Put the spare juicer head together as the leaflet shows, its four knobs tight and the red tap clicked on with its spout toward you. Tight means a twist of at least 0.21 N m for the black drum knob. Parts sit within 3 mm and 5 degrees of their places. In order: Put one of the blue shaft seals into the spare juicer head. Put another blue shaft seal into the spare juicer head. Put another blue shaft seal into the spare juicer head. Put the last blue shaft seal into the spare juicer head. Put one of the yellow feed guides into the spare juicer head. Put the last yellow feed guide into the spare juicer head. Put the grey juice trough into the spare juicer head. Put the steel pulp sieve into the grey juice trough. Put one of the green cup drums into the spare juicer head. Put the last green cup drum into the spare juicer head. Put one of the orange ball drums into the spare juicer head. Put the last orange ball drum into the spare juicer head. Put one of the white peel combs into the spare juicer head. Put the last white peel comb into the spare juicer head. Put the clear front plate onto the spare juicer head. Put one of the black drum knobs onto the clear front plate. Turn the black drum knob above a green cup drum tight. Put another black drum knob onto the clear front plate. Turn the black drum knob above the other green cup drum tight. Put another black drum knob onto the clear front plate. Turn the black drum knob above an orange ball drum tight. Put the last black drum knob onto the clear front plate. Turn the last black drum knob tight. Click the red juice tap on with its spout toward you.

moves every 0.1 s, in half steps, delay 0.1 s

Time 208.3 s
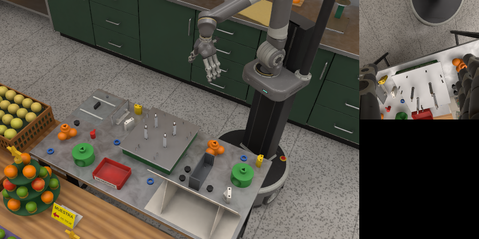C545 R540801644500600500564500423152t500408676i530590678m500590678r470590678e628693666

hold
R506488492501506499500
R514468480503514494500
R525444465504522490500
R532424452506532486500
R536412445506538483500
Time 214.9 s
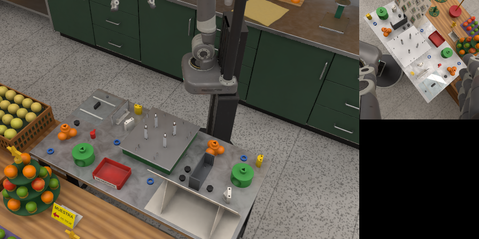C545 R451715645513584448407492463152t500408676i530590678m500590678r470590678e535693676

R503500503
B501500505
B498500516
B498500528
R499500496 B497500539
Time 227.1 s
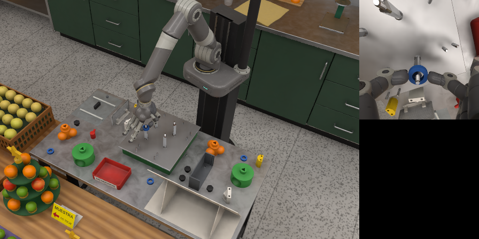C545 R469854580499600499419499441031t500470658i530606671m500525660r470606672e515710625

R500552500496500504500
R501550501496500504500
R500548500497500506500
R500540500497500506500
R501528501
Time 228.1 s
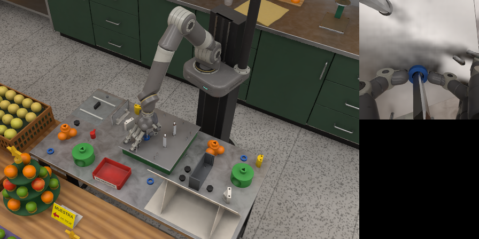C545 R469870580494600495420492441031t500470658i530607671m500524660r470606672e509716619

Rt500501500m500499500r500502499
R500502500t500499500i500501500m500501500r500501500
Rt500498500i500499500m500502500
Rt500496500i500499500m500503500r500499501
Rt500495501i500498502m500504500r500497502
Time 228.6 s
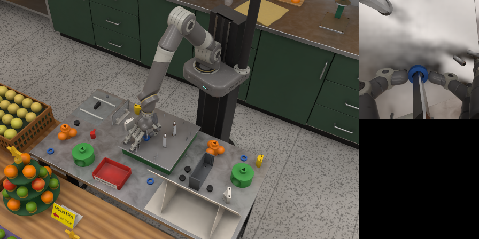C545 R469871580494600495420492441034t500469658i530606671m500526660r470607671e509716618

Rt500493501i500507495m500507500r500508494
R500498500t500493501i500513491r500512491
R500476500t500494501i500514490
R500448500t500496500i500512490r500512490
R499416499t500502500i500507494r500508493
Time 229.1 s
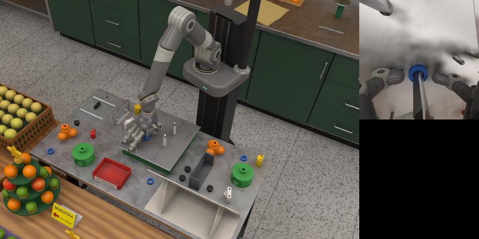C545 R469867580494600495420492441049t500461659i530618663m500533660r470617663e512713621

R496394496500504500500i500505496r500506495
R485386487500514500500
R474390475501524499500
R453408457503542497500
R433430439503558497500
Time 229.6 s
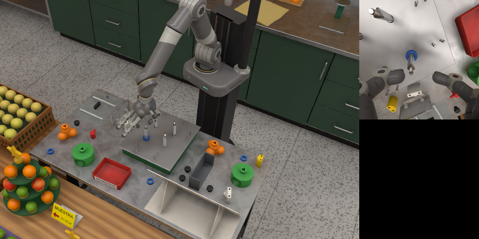C545 R464838576493600496412492453047t500463659i530624658m500534660r470624657e522705631

R421462426503570497500
R412488421501578499500
R408510419499580499500
R409522421499578499500
R415526426499572499500
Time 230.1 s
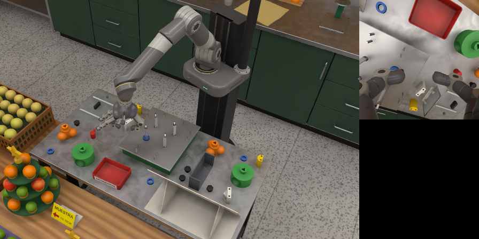C545 R441832556495600501403495522047t500464658i530624657m500534660r470624657e511722609

R421528429499568501500
R426542435499564501500
R435562441497556500500
R447578454496544501500e441604476
R465584472496530501500
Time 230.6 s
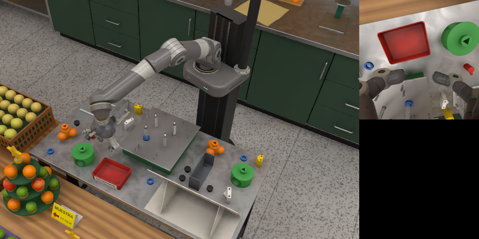C545 R421844539498600504432496574047t500464658i530624657m500534660r470624657e495753596

R482576487496516501500
R492560494
R496538499499500501500
R499516501
hold
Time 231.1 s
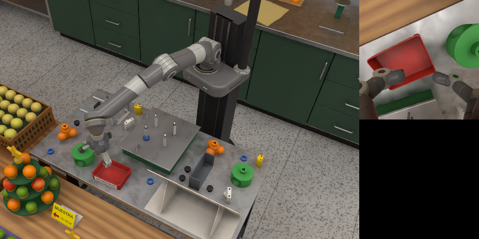C545 R417860536498600504441496580047t500464658i530624657m500534660r470624657e492763594

hold
hold
B503500496
B513500484
B527499467
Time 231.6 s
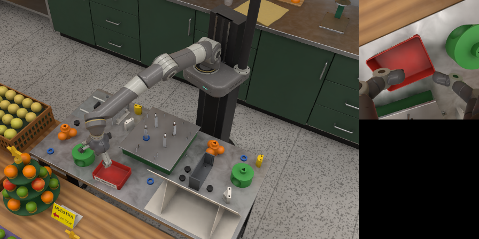C545 R416860537498600503441496581047t500464658i530624657m500534660r470624657e489763594

R493506501 B540498452
R491506503 B548498443
B552497438
R501498501 B552497435
B549497441
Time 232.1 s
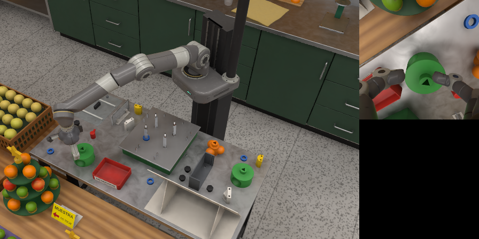C545 R370860554498600504459496591047t500464658i530624657m500534660r470624657e451763595

B541498451
B530499465
R504496499 B516499481
R504496496
hold
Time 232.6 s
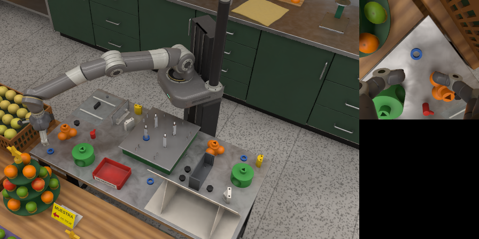C545 R342861570500600503472497596047t500464658i530624657m500534660r470624657e432763599

hold
hold
hold
hold
hold
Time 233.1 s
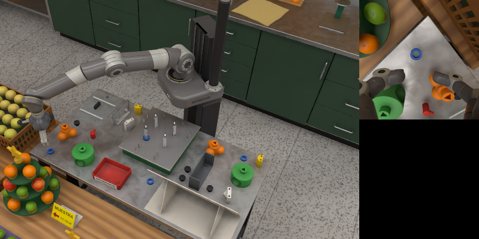C545 R343860569499600504472496596047t500464658i530624657m500534660r470624657e433763598

hold
R500528500
R500556497
R499574496
R499576496
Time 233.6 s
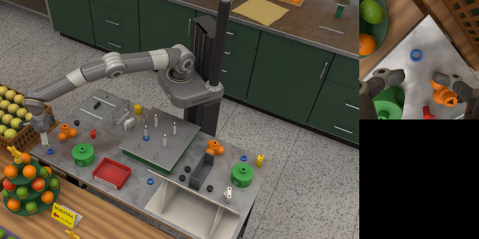C545 R343869569499600504472496596047t500464658i530624657m500534660r470624657e431769598

R500578497
R499572496
R499558499
R499538501
R500518500
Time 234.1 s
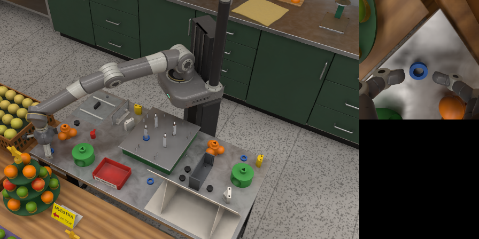C545 R342887568500600504472496596047t500464658i530624657m500534660r470624657e429782598

R500504500
Rt500501500
hold
Rt500503500m500496500
Rt500510500m500488500
Rt500510500
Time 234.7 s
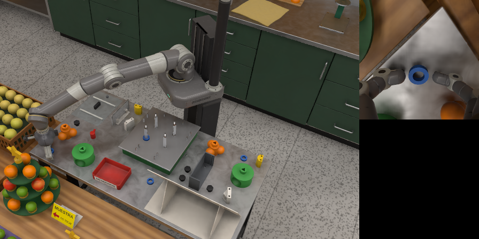C545 R342889568499600503472497596043t500465658i530624657m500532660r470624657e429782598

Rt500506500m500495500
Rt500499500m500499499
Rt500500499i500497502m500495497r500498502
Ri500493506m500493497r500494505
Rt500502499i500493506r500493506
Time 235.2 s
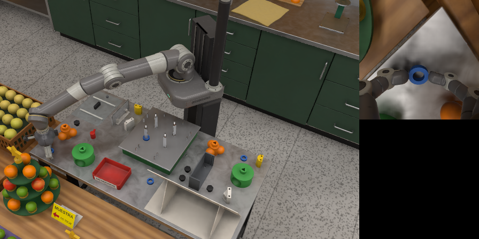C545 R342889568499600503472496596032t500470658i530622659m500525660r470623659e429782598

Rt500503499i500492506r500492506
Ri500492506r500492506
Ri500492506r500492506
Ri500492505r500492505
R500496500i500492505r500492505
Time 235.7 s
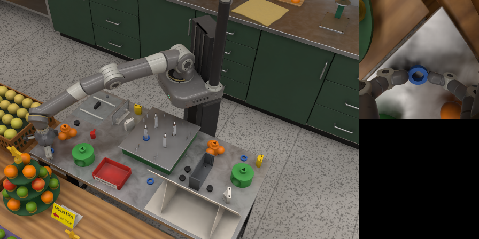C545 R342888569499600504472496596031t500470658i530612667m500524660r470613667e429782598

R500488500
R501470499i500493504r500493504
R501448501500498500500i500494503r500494503
R508420506500494500500
R522404512500488500500i500497502r500496502
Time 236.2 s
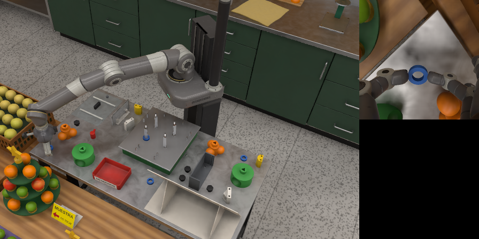C545 R343877569499600504470496595031t500470658i530602673m500524660r470602672e431772597

R543420522500480500500
R560448531499472499500
R570462535500466497500
R581464541501460499500
R593462547501456499500
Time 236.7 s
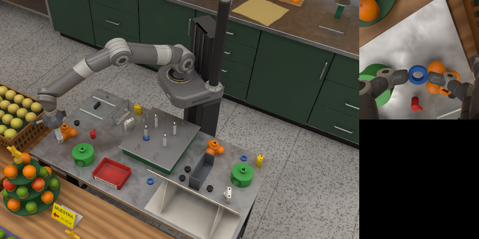C545 R360862577497600502444497583031t500470658i530600674m500524660r470600674e443741600

R598460550500452497500
R601460553501450496500
R604462556501450496500
R605460554501450496500
R602460554501450496500
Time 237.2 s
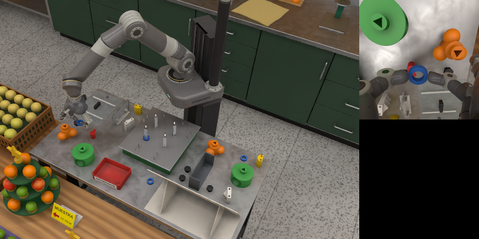C545 R389851591497600501412497548031t500470658i530600674m500524660r470600674e460715614

R602460554501448496500
R602460554501450496500
R601462553501452499500
R591466548503456497500
R576472541501462496500
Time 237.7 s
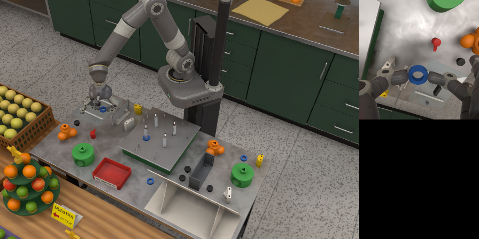C545 R417840605497600500400497502031t500470658i530600674m500524660r470600674e482699631

R549494525501474496500
R524516513501488496500
R507518504
R501508501501500499500
hold
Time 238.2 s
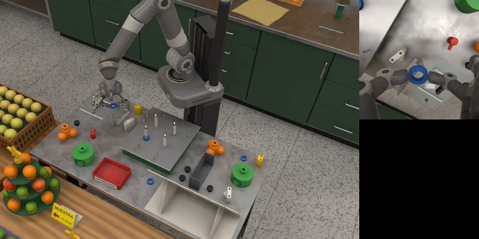C545 R424841609499600500401499489031t500470658i530600674m500524660r470600674e485698634

hold
hold
hold
B498500503
B488500515
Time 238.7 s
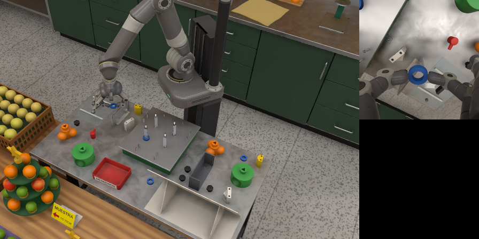C545 R425841608499600500401499489031t500470658i530600674m500524660r470600674e486698634

B474499530
B462499537
B453499544
B448499552
R501500499500498500500t500504498m500496499 B448499555
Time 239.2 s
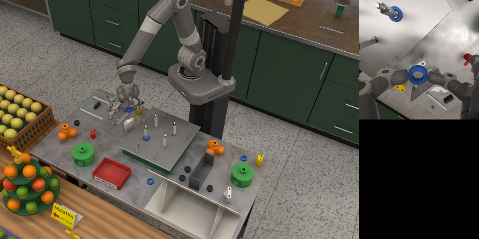C545 R454841602499600500404499470031t500470658i530600674m500524660r470600674e509698638

B451499553
B459500546
B471500533
B485501518
R494502500
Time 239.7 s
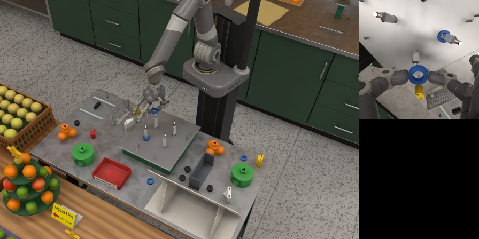C545 R480841602499600500411499455031t500470657i530600674m500525660r470600674e528698646

hold
hold
R503498500
hold
hold
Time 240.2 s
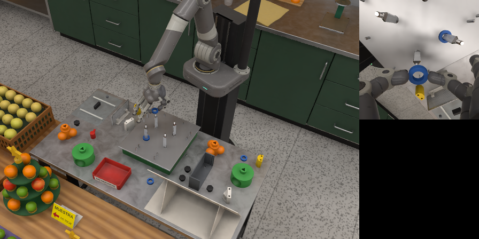C545 R479841602499600500410499455031t500470657i530600674m500525660r470600674e528698646

hold
hold
R504516501497500503500 B500500500
R507532502494502506500
R506538500
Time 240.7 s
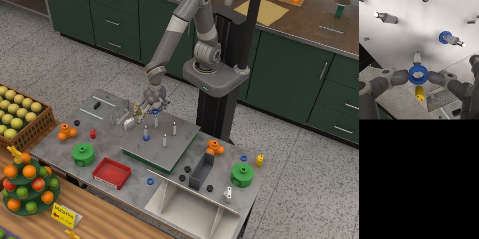C545 R480845602497600498410497456031t500470657i530600674m500525660r470600674e527698645

R503540500
R500544500
R500546500499500501500
R500550500
R501554501499500504500
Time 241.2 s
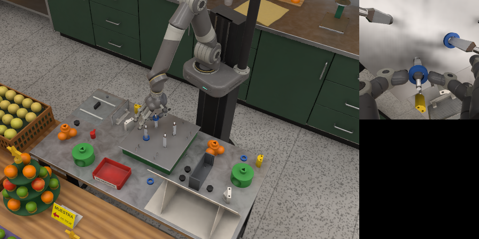C545 R480857602496600498410496456031t500470657i530600674m500525660r470600674e520703636

R501554501
R501552501497500503500
R499542501497500503500
R500530500
R501514499499500501500
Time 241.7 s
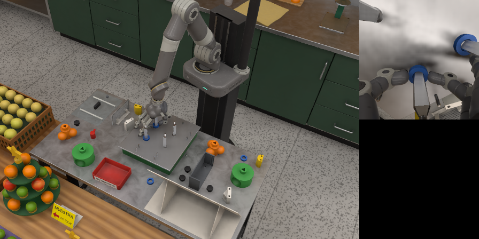C545 R480870602494600497410493456031t500470657i530601674m500525660r470600673e513709628

hold
R500504500
hold
Rt500502500
Rt500501500m500499500
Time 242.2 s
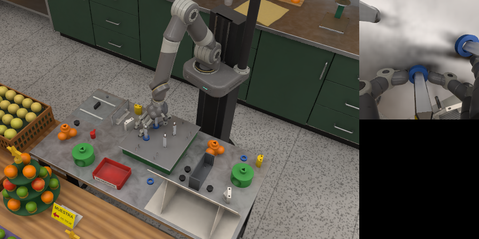C545 R480870602492600496410491456031t500470657i530601674m500525660r470601673e513709628

R500504500t500499500m500501500
Rt500498500m500502500
Rt500496500m500503500
Rt500495500m500504500
Rt500494500i500507496m500507499r500507496
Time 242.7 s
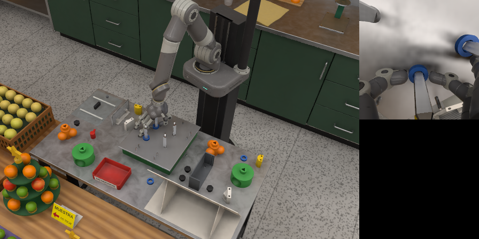C545 R480871602492600495410491456038t500467657i530601674m500528661r470601673e513709628

Ri500519487r500515491
R500500500t500497501i500521485r500518489
R500478500t500497501i500517487m500501500r500518487
R501448501t500498501
R506416500t500501500
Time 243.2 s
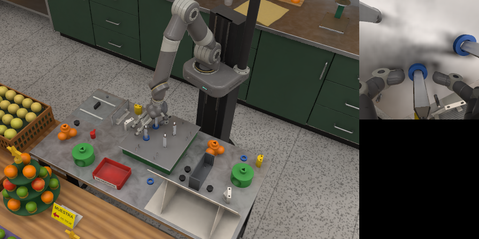C545 R480865602493600496410492456047t500463658i530623658m500534660r470622660e516706632

R509394497r500503497
R517384495
R528382492
R548390487r500504497
R567404480
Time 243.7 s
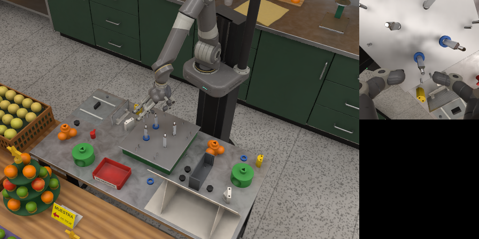C545 R487834600493600495410492456046t500464658i530624657m500533660r470622659e537695655

R585430473503502497500r500503497
R602456468r500501499
R614486465503502497500
R617510465
R614530465501502499500
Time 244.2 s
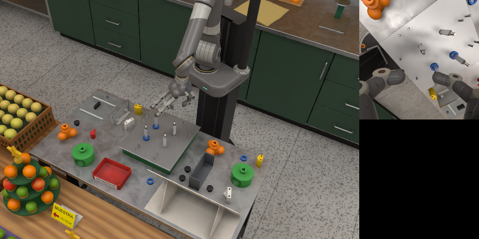C545 R515825591493600497410493458046t500464658i530624657m500533660r470625657e546693665

R612542467500502497500
R611552468
R607556469500502497500
R607558469
R607558469499502496500
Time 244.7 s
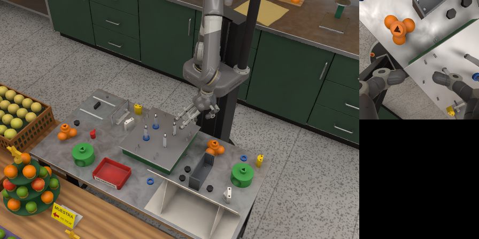C545 R545839582494600498409493460046t500464658i530624657m500533660r470625657e546695648

R607558469499502496500
R607558469
R607558467500502497500
R608558468
R607560469499502496500
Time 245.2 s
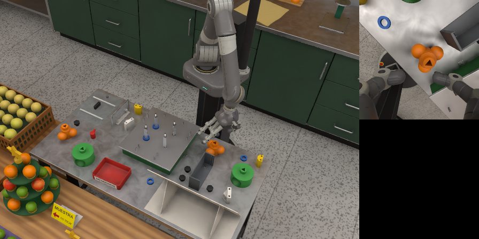C545 R574854572495600499408495462046t500464658i530624657m500533660r470625657e554704624

R605560471
R598564472
R587570475499502499500
R563576481
R536576491
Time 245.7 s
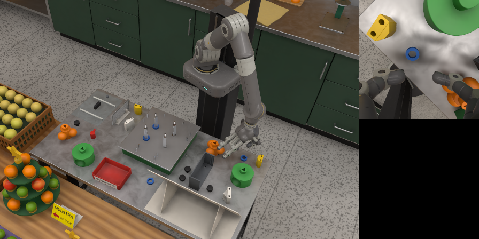C545 R598873565496600500407496463046t500464658i530624657m500533660r470625657e570719606

R513560496
R503540500
R500522500
hold
hold
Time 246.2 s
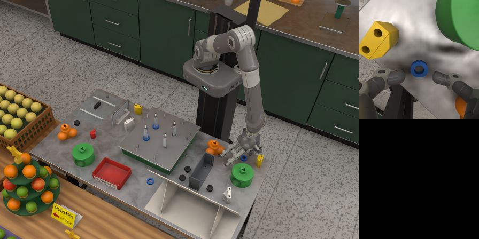C545 R600883564496600499407496463046t500464658i530624657m500533660r470625657e575726601

hold
R497514500
R496526499
R499526499500500497500
R499518501
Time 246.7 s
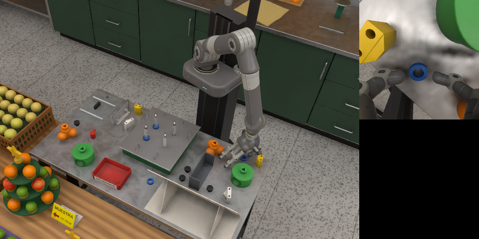C545 R599887564497600499407497463046t500464658i530624657m500533660r470625657e576729599

R499510501
hold
hold
hold
Rt500503500m500496500
R500502500t500511500m500488500
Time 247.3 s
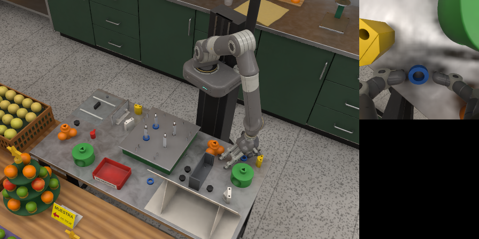C545 R599889564498600499407497463045t500464658i530624657m500533660r470625657e576730598

Rt500510500
Rt500505500m500495500
Rt500498500
Rt500499499i500499501m500497498r500498502
Rt500500499i500493506m500494497r500493506
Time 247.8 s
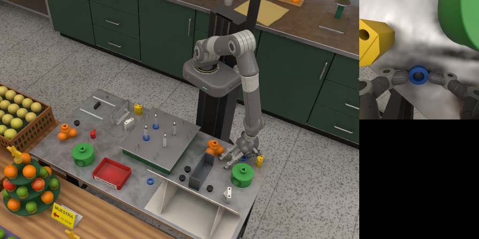C545 R599889564498600499407497463031t500471657i530624657m500525660r470625657e576730598

Rm500495498
Rt500503500i500492506m500495499r500493506
Ri500492506r500492506
Ri500492506r500492506
Ri500492505m500495499r500492506
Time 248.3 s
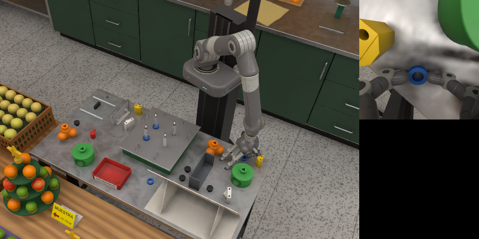C545 R599889564497600499407497463029t500471657i530614665m500523660r470615665e576730598

Rt500503499i500492505r500492505
Ri500492505m500495498
Ri500492505r500495503
R501502501i500492505r500493505
R501498501i500492505r500492505
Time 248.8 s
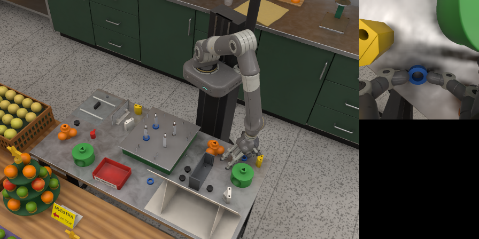C545 R599888564496600498407496463029t500471658i530610668m500523660r470611667e577729599

R501492501
R501480501i500492505r500496502
R500462500r500496502
R493430501i500496502r500496502
R482404504500498500500
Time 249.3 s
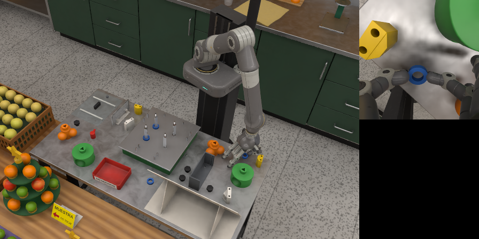C545 R599879564497600498407497463029t500471658i530601674m500523660r470604672e572723604

R450408512500490500500
R416426520501484499500
R392442524503482500500
R385452528503480500500
R385456528503478500500
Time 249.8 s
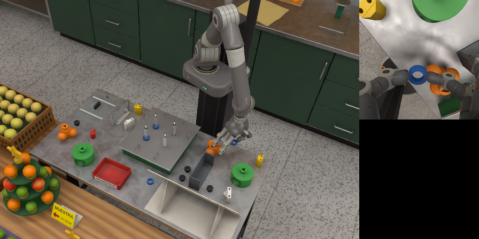C545 R576859570498600498413497450029t500471658i530600674m500523660r470601673e553707620

R385458528503478500500
R384458526501478499500
R385458528501480499500
R385456528503480500500
R385456528503478500500
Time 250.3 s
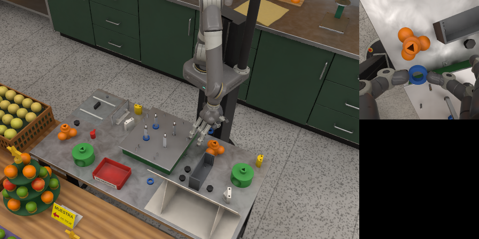C545 R544847578500600498426499433029t500471658i530600674m500523660r470601673e539698638

R386458526503478500500
R385458528503480500500
R386458526501480501500
R393464525501480501500
R413494520501484501500
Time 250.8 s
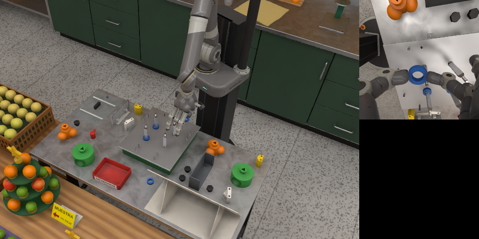C545 R513836586501600498440499420029t500471658i530600674m500523660r470601673e537695651

R439526512501488501500
R469538505
R491532503501498501500
R501518501
hold
